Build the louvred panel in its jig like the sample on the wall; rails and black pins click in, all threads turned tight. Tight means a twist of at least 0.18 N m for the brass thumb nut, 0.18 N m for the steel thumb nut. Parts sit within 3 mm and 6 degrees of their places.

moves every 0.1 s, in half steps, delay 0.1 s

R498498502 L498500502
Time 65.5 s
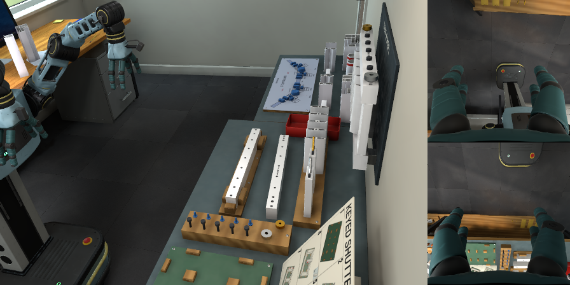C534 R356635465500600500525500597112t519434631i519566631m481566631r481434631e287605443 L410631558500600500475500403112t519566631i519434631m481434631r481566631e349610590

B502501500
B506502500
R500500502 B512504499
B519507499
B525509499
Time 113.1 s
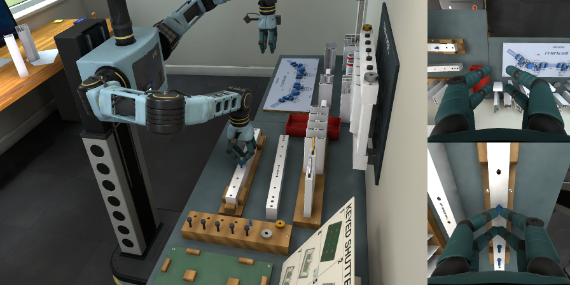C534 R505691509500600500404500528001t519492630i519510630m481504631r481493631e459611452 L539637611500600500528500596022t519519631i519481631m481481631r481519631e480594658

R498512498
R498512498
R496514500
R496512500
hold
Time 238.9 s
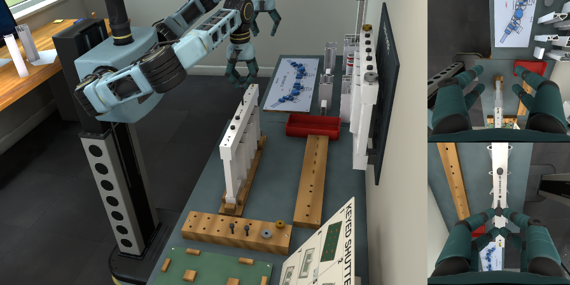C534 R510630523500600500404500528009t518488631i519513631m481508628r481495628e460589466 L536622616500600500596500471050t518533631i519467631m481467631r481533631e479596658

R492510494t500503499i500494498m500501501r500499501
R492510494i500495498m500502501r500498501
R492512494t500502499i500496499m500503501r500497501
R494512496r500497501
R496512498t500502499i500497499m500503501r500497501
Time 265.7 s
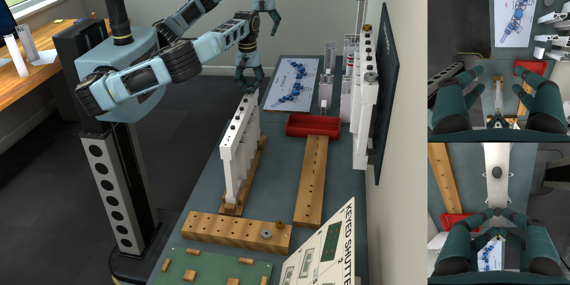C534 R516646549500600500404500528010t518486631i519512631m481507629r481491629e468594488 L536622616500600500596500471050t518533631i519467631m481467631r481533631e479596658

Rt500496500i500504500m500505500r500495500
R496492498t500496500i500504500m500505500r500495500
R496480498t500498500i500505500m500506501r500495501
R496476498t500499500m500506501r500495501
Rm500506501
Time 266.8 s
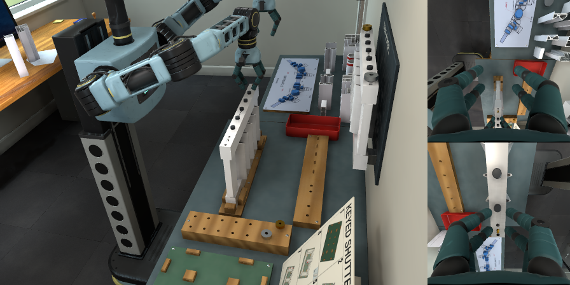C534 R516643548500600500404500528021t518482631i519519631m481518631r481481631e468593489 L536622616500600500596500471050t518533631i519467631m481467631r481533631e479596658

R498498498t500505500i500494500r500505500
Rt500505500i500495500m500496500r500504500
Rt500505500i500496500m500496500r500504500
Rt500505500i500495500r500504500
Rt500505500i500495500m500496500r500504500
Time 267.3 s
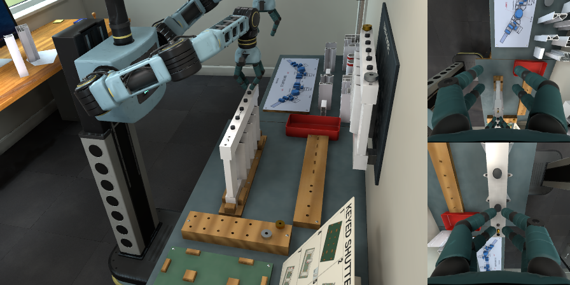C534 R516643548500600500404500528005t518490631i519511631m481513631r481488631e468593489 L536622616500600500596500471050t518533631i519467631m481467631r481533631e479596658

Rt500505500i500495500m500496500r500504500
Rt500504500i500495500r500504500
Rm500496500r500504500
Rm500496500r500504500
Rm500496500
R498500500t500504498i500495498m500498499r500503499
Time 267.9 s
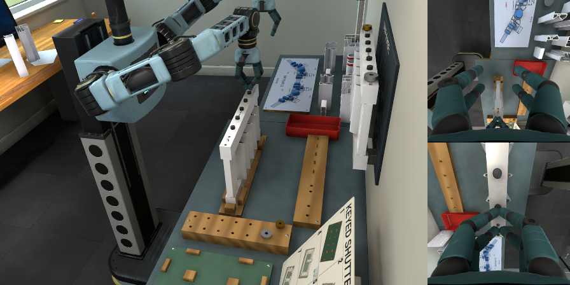C534 R516643548500600500404500528000t518494632i519507632m481507631r481493631e468593489 L536622616500600500596500471050t518533631i519467631m481467631r481533631e479596658

R498510500t500505498i500492497m500496498r500505498
R498520498t500505498
R498528498
R500528498
R498528498500502500500t500506497i500489494m500492496r500509495
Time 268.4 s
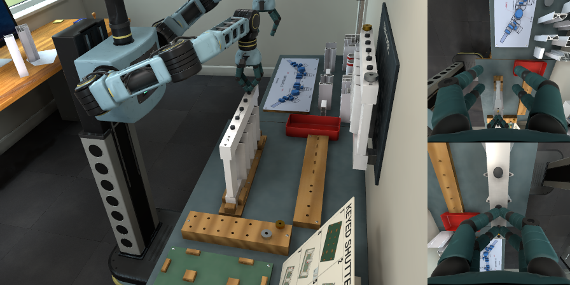C534 R516645549500600500404500528000t518496631i519507632m481507631r481494631e468594489 L536622616500600500596500471050t518533631i519467631m481467631r481533631e479596658

Rt500508496i500484492m500488494r500513493
hold
Rt500509497r500512494
hold
hold
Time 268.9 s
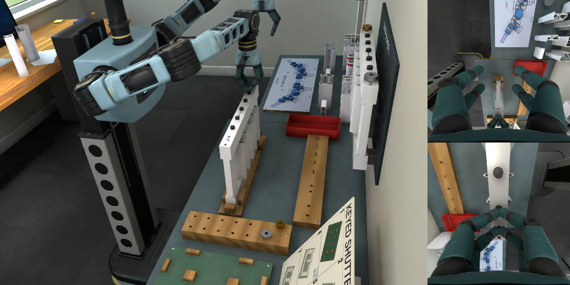C534 R516645549501600498404501529000t518496629i519507631m481506630r481495630e468594489 L536622616500600500596499471050t518533631i519467631m481467631r481533631e479596658

R498504496
R496486490
R489482464e491484462
R479482438
R473488426t501508496i500485493m500489495r500511495
R475496432t501509496r500512494
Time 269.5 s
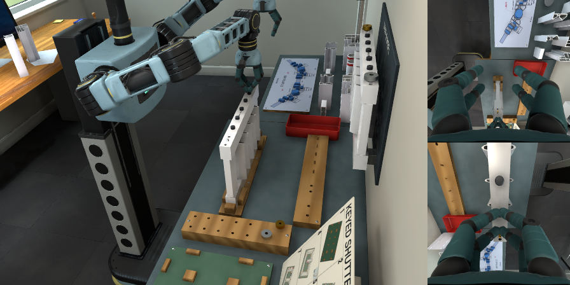C534 R515644544500600499404500529000t518496631i519507631m481506630r481495630e467592484 L537622616500600500596500471050t518533631i519467631m481467631r481533631e479596658

R483510452
R490520474t500509496
R494528488
R496528494
R496528496t500506498i500487494m500491496r500509496
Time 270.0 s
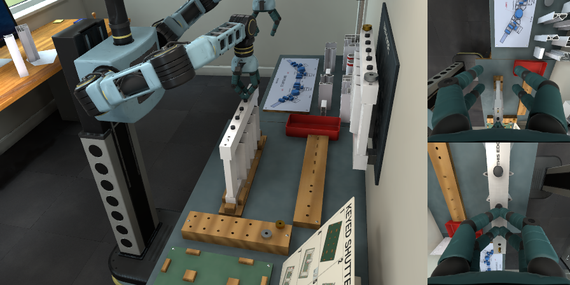C534 R512645535501600500404501529000t519496630i519507632m481506630r481495630e464592475 L536622616500600500596500471050t518533631i519467631m481467631r481533631e479596658

Rt500508497i500484493m500489495r500512495
Rr500512494
hold
hold
hold
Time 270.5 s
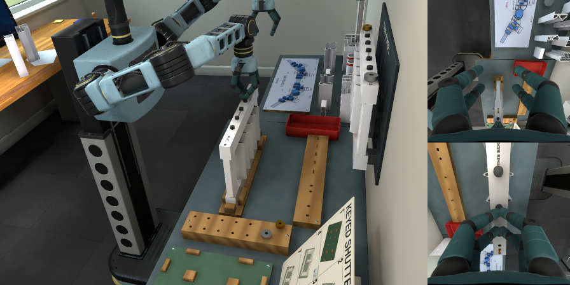C534 R512645536501600499404501529000t518496630i519507632m481507630r481495631e465592476 L536622616500600500596499471050t518533631i519467631m481467631r481533631e479596658

R496504492
R494488486
R489482460
R481482436
R475488428
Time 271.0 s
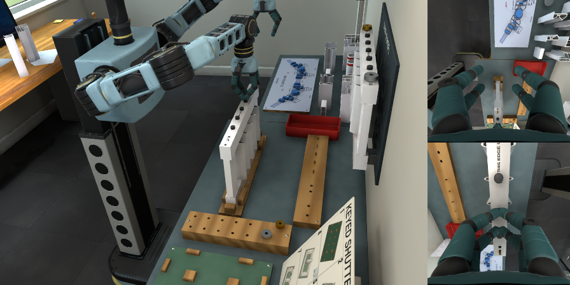C534 R512644532500600499404500529000t518496631i519507632m481507630r481495631e464592474 L537622616500600500596500471050t518533631i519467631m481467631r481533631e479596658

R475498434
R483510454
R490520474
R496528488
R498528496t500507497i500488494m500492496r500508496
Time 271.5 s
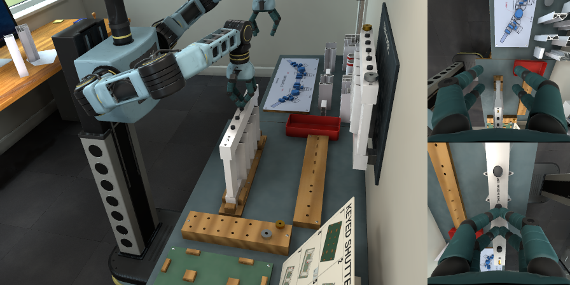C534 R509645522501600500404501529000t518496631i519507632m481507630r481495631e459592463 L536622616500600500596500471050t518533631i519467631m481467631r481533631e479596658

R496528496t500504499i500491496m500495498r500505498
Rt500507497i500486493m500490495r500510495
Rt500508497i500484493m500488495r500512494
hold
Ri500484493
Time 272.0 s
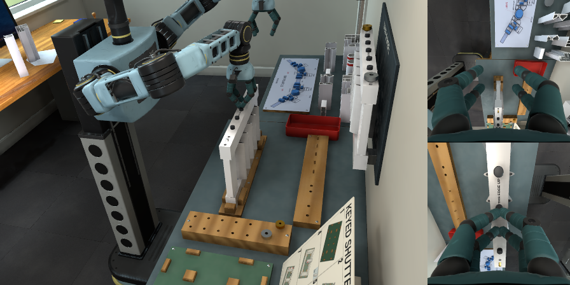C534 R508645522501600499404501529000t518497630i519507632m481506630r481495631e459592463 L536622616500600499596499471050t518533631i519467631m481467631r481533631e479596658

hold
R496514496
R496494494
R492484476
R483482448
R475484430m500489494
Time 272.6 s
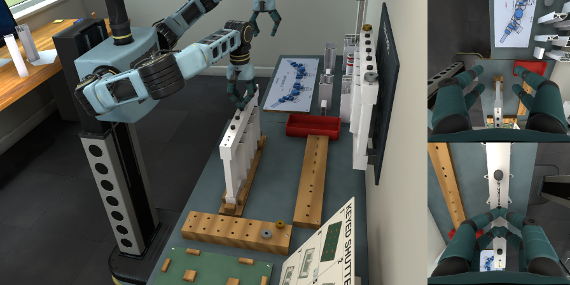C534 R508644520500600499404500529000t518496631i519507632m481506631r481495631e459592462 L537622616500600500596500471050t518533631i519467631m481467631r481533631e479596658

R473492428
R479504442
R489516464
R494526482
R496530492
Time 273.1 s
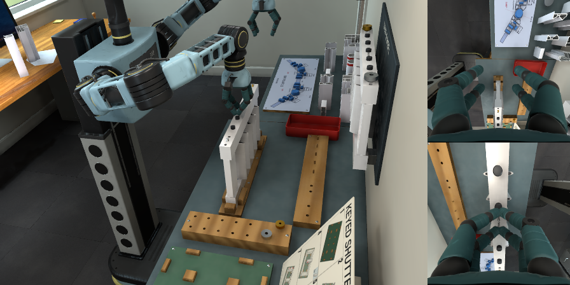C534 R504644509500600500404500529000t518496631i519507632m481506630r481495631e452593453 L536622616500600500596500471050t518533631i519467631m481467631r481533631e479596658

R496528496t500503499i500492497m500497499r500504498
Rt500506498i500488495m500493497r500508497
Rt500508496i500484492m500488494r500512494
Rm500488494
hold
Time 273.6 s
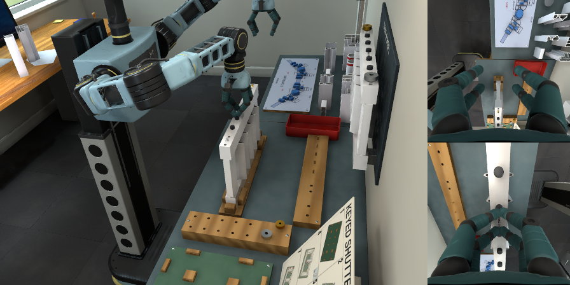C534 R504645509501600499404501529000t518496630i519507632m481507630r481495631e452593452 L536622616500600499596499471050t518533631i519467631m481467631r481533631e479596658

hold
R496504494
R494486488
R489482462e474490478
R479482436e461494461
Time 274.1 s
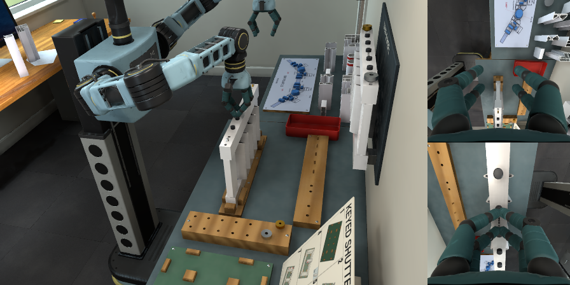C534 R504645507500600499404500529000t518496630i519507631m481507630r481495631e452593452 L537622616500600500596500471050t518533631i519467631m481467631r481533631e479596658

R473488428
R475498434
R483510454
R492522474
R496528488
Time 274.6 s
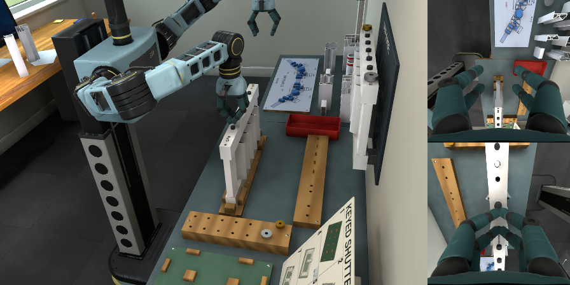C534 R500644495500600500404500529000t518496630i519507631m481507630r481495631e444594444 L536622616500600500596500471050t518533631i519467631m481467631r481533631e479596658

R498528496t501506498i500488495m500492497r500508496
R496526496t501504499i500491496m500495498r500505497
Rt500507498i500486494m500490496r500510495
R498524496t500508497i500484493m500488494r500512494
hold
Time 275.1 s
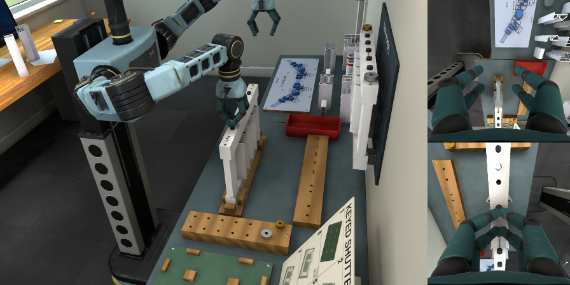C534 R500645495501600499404501529000t518496630i519507631m481507630r481495630e444594443 L536622616500600499596499471050t518533631i519467631m481467631r481533631e479596658

hold
hold
R498506494506522500500t500505498i500487494m500491496r500509495
R500488486506546498500t500494501i500501498m500503499r500496499
R505472460508566496500t501480502i500516500m500517501r500482501
R511460432506574494500t501477501i500521500m500521501r500478501
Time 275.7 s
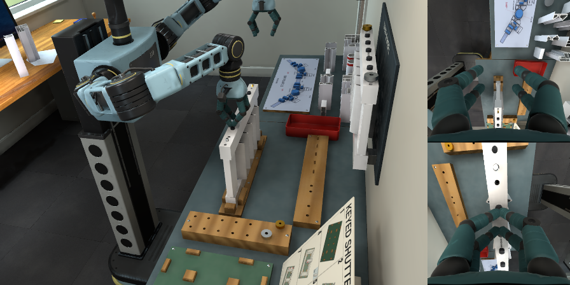C534 R501645495500600499407501537000t518495630i519507631m481507630r481494630e444594443 L536622616500600500596500471050t518533631i519467631m481467631r481533631e479596658

R517464402506568494500
R524480382504558496500
R532502370502548496500t500497500
R538522367502544498500
R546544375502542498500e490520488
